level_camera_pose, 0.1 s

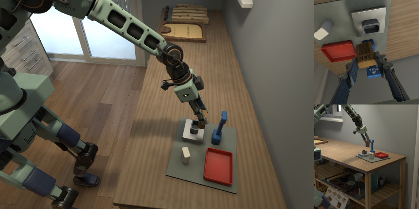R 171 538 472, 49 87 -9, 16 1 99, 43. Camera 707, 0 71 70, 100 1 0
R543634368549587491516501599043

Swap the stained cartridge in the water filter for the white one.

R548634355550587499500501600038
